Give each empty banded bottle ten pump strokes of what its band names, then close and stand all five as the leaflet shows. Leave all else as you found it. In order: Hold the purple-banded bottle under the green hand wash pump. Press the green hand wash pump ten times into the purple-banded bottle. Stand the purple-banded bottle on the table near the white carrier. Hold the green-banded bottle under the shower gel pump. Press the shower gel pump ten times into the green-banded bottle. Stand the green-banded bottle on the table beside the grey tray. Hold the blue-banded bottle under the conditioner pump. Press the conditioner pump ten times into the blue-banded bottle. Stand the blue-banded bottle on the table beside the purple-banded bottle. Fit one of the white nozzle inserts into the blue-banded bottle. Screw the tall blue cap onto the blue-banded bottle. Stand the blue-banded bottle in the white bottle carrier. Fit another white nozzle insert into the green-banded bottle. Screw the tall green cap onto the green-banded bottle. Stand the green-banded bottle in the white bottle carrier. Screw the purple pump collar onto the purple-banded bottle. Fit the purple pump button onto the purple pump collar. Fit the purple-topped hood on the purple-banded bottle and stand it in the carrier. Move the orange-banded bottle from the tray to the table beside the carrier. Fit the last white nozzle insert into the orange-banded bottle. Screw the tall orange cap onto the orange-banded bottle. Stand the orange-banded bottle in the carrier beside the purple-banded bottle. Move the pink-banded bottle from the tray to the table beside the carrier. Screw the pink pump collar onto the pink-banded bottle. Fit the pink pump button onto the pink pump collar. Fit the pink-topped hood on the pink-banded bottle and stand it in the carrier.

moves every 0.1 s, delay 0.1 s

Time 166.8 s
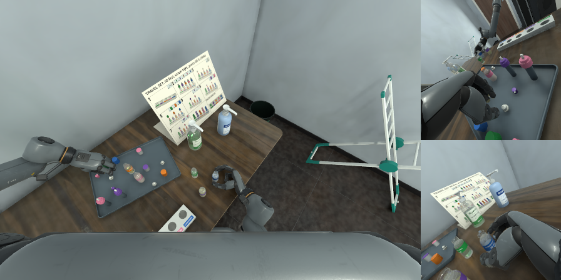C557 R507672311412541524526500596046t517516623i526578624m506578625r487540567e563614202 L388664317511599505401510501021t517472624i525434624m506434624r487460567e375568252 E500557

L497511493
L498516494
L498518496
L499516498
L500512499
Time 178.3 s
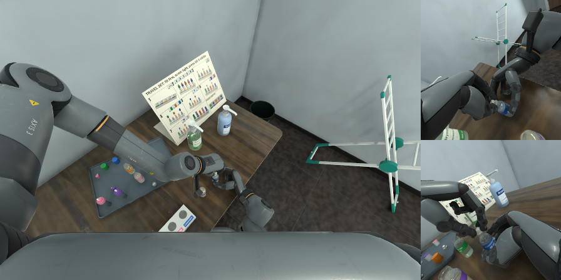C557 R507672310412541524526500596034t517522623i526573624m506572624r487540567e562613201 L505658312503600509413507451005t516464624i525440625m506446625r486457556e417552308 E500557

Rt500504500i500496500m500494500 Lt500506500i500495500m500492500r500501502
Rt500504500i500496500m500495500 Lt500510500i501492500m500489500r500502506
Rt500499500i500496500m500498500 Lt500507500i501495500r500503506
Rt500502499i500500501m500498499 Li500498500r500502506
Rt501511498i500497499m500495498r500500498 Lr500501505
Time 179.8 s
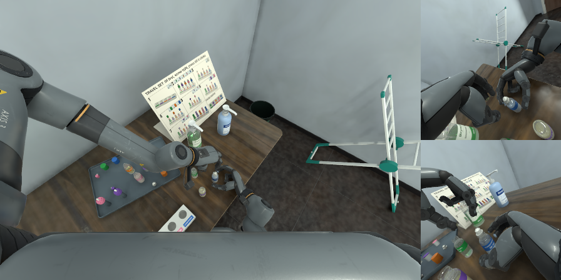C557 R506672310412541524526500596055t517511623i527582624m506583625r487540566e562613201 L498650316504600508412507454034t517478624i526428625m506428625r487460567e409543304 E500557

L444507530498505500500
L442507531498505500500
L441507532498505501500
L442507531499505501500
L442507527499504500500
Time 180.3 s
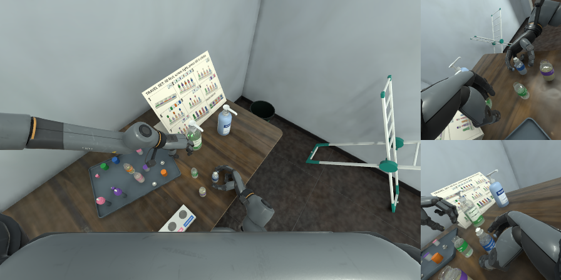C557 R507672310412541524526500596055t517511623i527582624m506582625r487540567e563613201 L467654333503600505407505462034t517478624i526428625m506428625r487460567e388551286 E500557

L441507522498504500500
L440507514499505501500
L438507506499505501500
L437507498499505501500
L437507493499505501500
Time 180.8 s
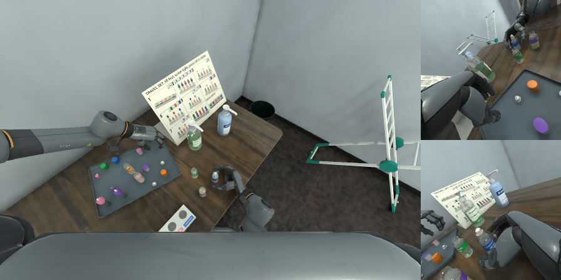C557 R507672310412541524526500596055t517511623i527582624m506582625r487540567e563613201 L433657343502600503404503471034t517478624i526428625m506428625r487460567e381557275 E500557

L436508492499504501500
L437508492499504501500
L439508492498505501500
L446506494498504501500
L461504496499503501500
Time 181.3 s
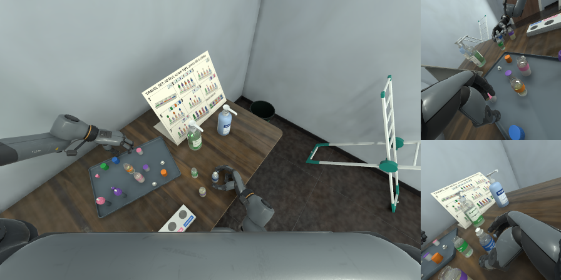C557 R507672310412541524526500596055t517511623i527582624m506582625r487540567e563613201 L398662340501600501402502480034t517478624i526428625m506428625r487460567e379561270 E500557

L476503497
L490502498500501501500
hold
hold
hold
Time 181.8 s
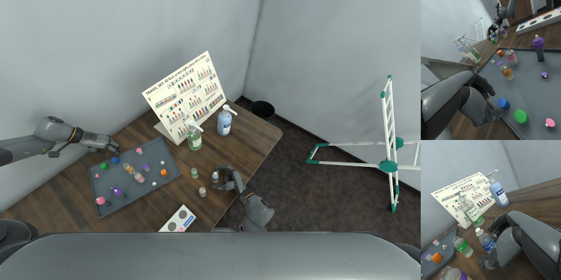C557 R507672310412541524526500596055t517511623i527582624m506582625r487540567e563613201 L386663338501600500401501484034t517478624i526428625m506428625r487460567e381564271 E500557

hold
hold
hold
hold
hold
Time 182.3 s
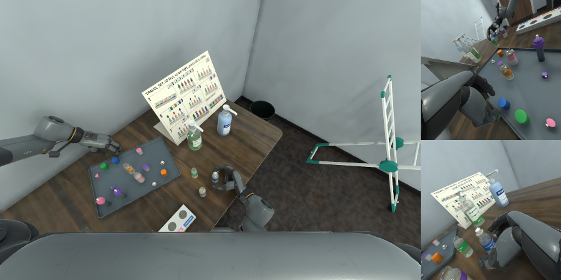C557 R507672310412541524526500596055t517511623i527582624m506582625r487540567e563613201 L386663338500600500401500483034t517478624i526428625m506428625r487460567e381564271 E500557

hold
L502503495
L504508490
L504513490
L503517494
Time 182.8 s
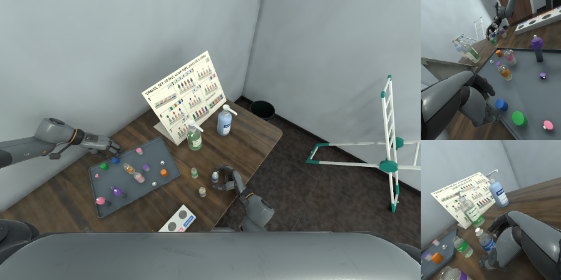C557 R507672310412541524526500596055t517511623i527582624m506582625r487540567e563613201 L387665336500600500401500483034t517478624i526428625m506428625r487460567e380564270 E500557

L502516498
L501512500
L500507500
hold
hold
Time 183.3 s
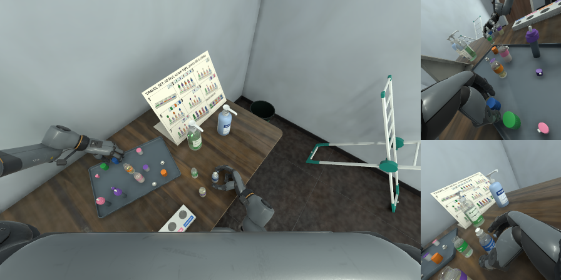C557 R507672310412541524526500596055t517511623i527582624m506582625r487540567e563613201 L388672335500600500401500483034t517478624i526428625m506428625r487460567e382569270 E500557

Lt500496500i500504500m500503500
Lt500494500i499506500m500505500
Lt500494500i499506500m500505500
Lt500495500i499506500m500505500
Lt500496500i499506500m500505500
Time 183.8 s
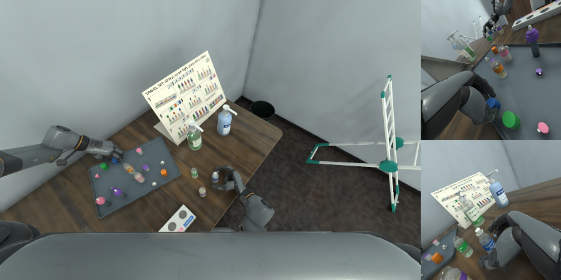C557 R507672310412541524526500596055t517511623i527582624m506582625r487540567e563613201 L388672335500600500401500483024t517473624i525433625m506432625r487460567e382569271 E500557

Lt500496500i499506500m500505500
Lt500501500i500502500m500506500
Lt501487496i499508497m500506497r500500499
Lt503473490i499513495m500510495r500500497
Lt503470488i499514494m500510494
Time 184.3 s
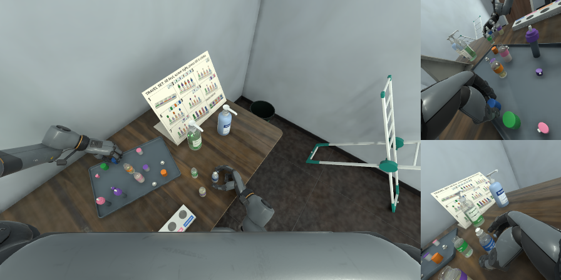C557 R507672310412541524526500596055t517511623i527582624m506582625r487540567e563613201 L388672335500600500401500483017t517472624i525439625m506438625r487460567e382569271 E500557

Lt503474490i499513495m500510495r500500497
Lt503476491r500500497
Lr500500497
Lr500500497
hold
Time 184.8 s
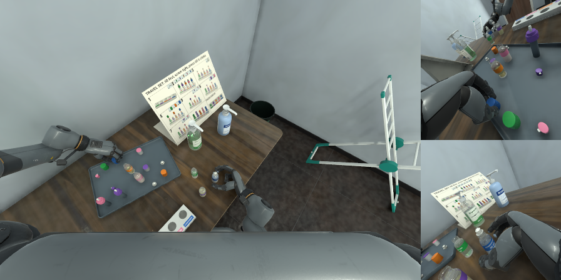C557 R507672310412541524526500596055t517511623i527582624m506582625r487540567e563613201 L388672335500600500401500483015t516469623i525438625m506437624r487460562e382569271 E500557

Lr500499497
hold
hold
Lr500499499
hold
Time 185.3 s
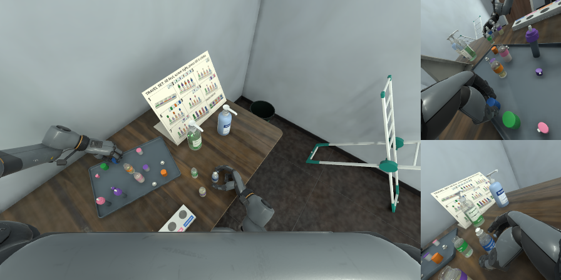C557 R507672310412541524526500596055t517511623i527582624m506582625r487540567e563613201 L388672335500600500401500483015t516469623i525438625m506437624r487459558e382569271 E500557

hold
Lr500499499
hold
hold
hold
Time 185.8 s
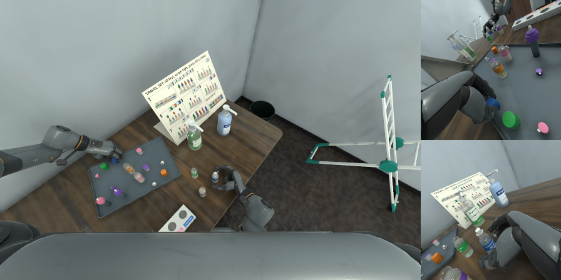C557 R507672310412541524526500596055t517511623i527582624m506582625r487540567e563613201 L388672335500600500401500483015t516469623i525438625m506437624r486457557e382569271 E500557

hold
hold
hold
hold
hold
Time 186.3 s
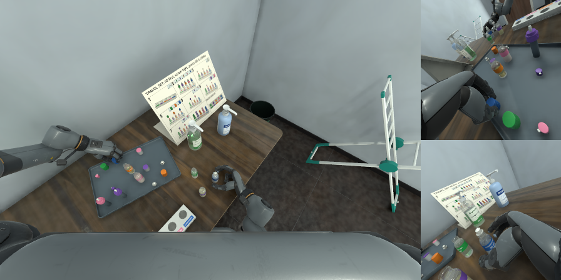C557 R507672310412541524526500596055t517511623i527582624m506582625r487540567e563613201 L388672335500600500401500483015t516469623i525438625m506437624r486457556e382569271 E500557

hold
hold
hold
hold
hold
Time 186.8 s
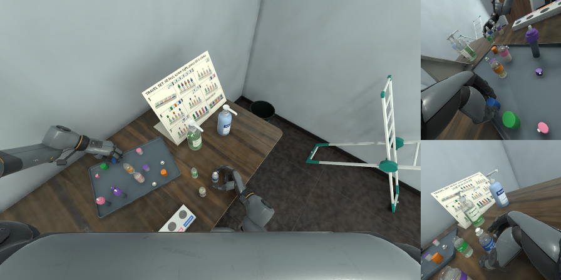C557 R507672310412541524526500596055t517511623i527582624m506582625r487540567e563613201 L388672335500600500401500483015t516469623i525438625m506437624r486457556e382569271 E500557

hold
hold
R506498498 L500493500
R513495497 L500485500
R521492495 L501475500
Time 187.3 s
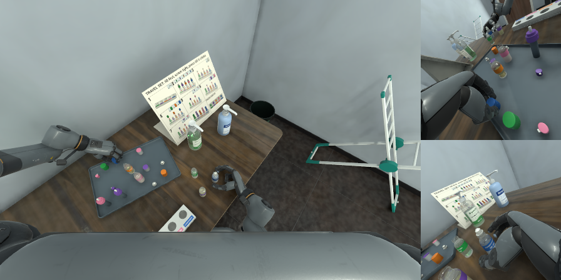C557 R508672310412541524526500596055t517511623i527582624m506582625r487540567e564613201 L388671335500600500401500483015t516469623i525438625m506437624r486457556e381568270 E500557

R524488493 L501468499
R518482494 L500472499t504475491i499514495m500513495
R509475497 L500482500t505471488i499516494m500514493
R503462499500500501500 L499492500t505470488i499517494m500515493
R501452499 Lt505469487m500516493
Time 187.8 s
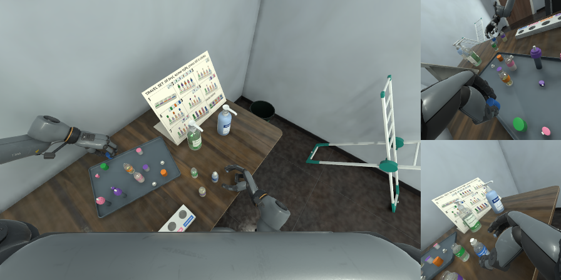C557 R517663308412541524527500596055t517511623i527582624m506582625r487540567e574608197 L387657335500600501401500483014t517469623i525439625m506437624r486457556e377558267 E500557

R500450499 L500500500t505468486i499517493
R500455499
R500468499 Lt505467485m500516492
R500481500 Li499517493
R500491501
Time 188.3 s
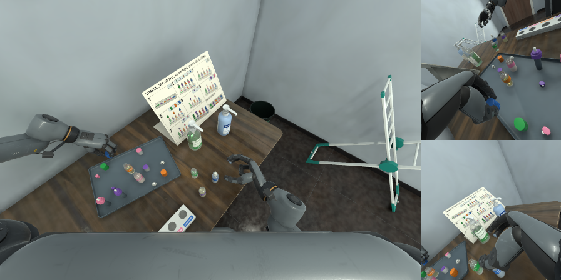C557 R517639307412541524527500596055t517511623i527582624m506582625r487540567e591599196 L387657335500600500401500483014t517469623i525439625m506437624r486457556e377557267 E500557

hold
R500500500
hold
hold
B497500508
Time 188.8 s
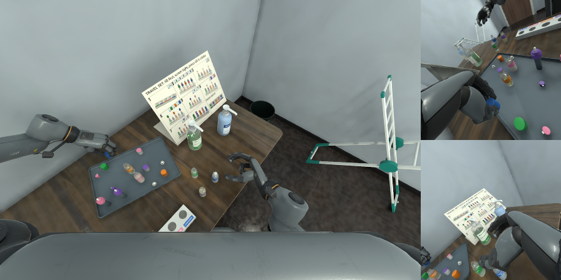C557 R518637307412540524527500596055t517511623i527582624m506582625r487540567e593598197 L388657335500600500401500483014t517468623i525439625m506437624r486457556e377557267 E500557

B492500523
R499499499 B486499542
L498499496 B482499556
B480499562
B480499560
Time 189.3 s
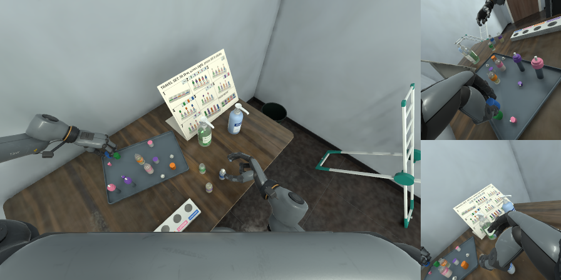C557 R517637307412540524527500596055t517511623i527582624m506582625r487540567e593598196 L387657334500600500401500484014t517468623i525439625m506437624r486457556e377557266 E500557

B482499551
R501501501 B487499537
B493500518
R501501501 L501500503
R502501502 L502501504
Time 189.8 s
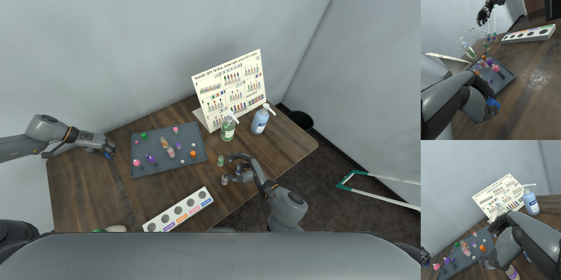C556 R517637308412540525527500596055t517511623i527582624m506582625r487540567e593599198 L387657335500600501401501483014t517468623i525439625m506437624r486457556e377557267 E500557

hold
hold
hold
hold
hold
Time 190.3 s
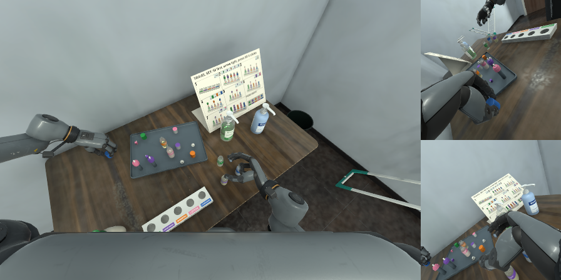C557 R518637307412540524527500596055t517511623i527582624m506582625r487540567e593598197 L388657335500600500401500483014t517468623i525439625m506437624r486457556e377557267 E500557

hold
hold
hold
hold
hold
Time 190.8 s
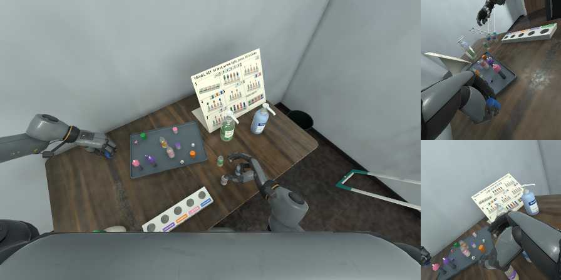C557 R518637307412540524527500596055t517511623i527582624m506582625r487540567e593598197 L388657335500600500401500483014t517468623i525439625m506437624r486457556e377557267 E500557

R505504501t500498500i500502500m500502500 L508499502
R512509503t500497500i500504500m500504500 L519499503
R523517505 L535497506500501500500
R533525507 L549496509500502500500
R541530509 L559496511500502500500
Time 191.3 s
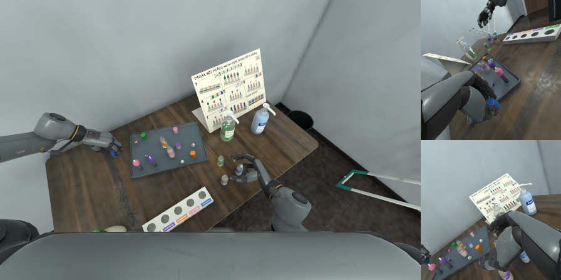C557 R523641309412541524527500596060t517509623i527585625m506586625r487540567e593598196 L396656336500600500401500484014t517468623i525439625m506437624r486457556e377556267 E500557

R544533511 L563496512500502500500t504468486m500517492
R543533510 L566495512500503500500
R538529509 L565495511
R527525506e496509510 L564495511500502500500
R515522504 L563495510500502500500
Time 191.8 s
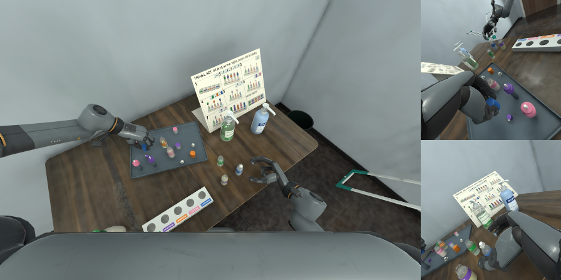C557 R545658313412540524526500596061t517508623i527586624m506586625r487540567e592602201 L431654342500600500401500488014t517469623i525439625m506437624r486457556e381557276 E500557

R503517503 L562495506500502499500e520500528
R495513502 L563495502501502499500e521498527
R490509502 L562495494501502500500e520499523
R489506503 L561495486500502500500
R493503502 L561495481500502500500
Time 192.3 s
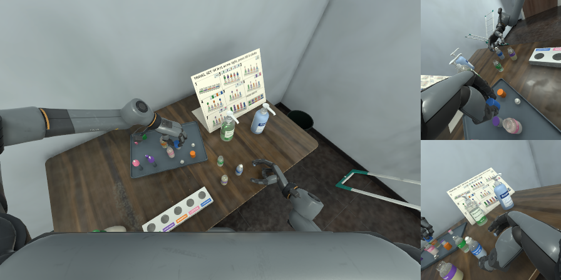C557 R547667315412540524527500596061t517508623i527586624m506586625r487540567e588606204 L466652343500600500400500492014t517469623i525439625m506437624r486457556e393557290 E500557

R497500500 L561495478500502500500
L562495477500502500500
L561495477500502500500
L560495477500502499500
L560495477500503499500
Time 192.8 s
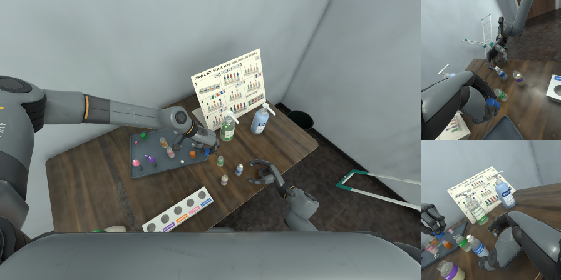C557 R545668315412540524527500596061t517508623i527586624m506586625r487540567e587607205 L500649331499600500400499496014t517469623i525439625m506437624r486457556e410553304 E500557

R500500500 L557495479
L552496481501502500500
L539498485
L524501490500501500500
L511507496
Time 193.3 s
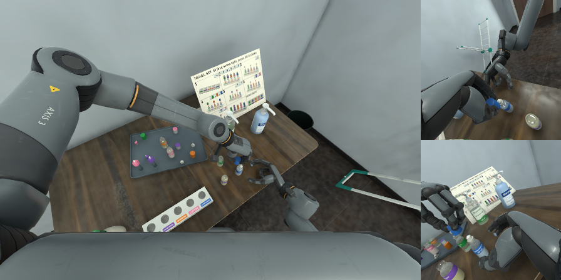C557 R545668315412540524527500596061t517508623i527586624m506586625r487540567e587607205 L529647320499600500400499500014t517469623i525439625m506437624r486457556e435548313 E500557

L503511499
L500508500
hold
hold
hold
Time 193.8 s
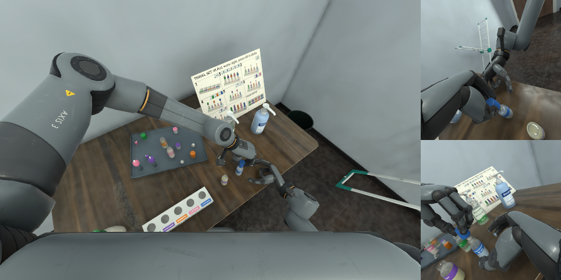C557 R545668315412540524527500596061t517508623i527586624m506586625r487540567e587607205 L532651319500600500400500500014t517469623i525439625m506437624r486457556e439551313 E500557

hold
R500500500 L500500500
hold
hold
hold
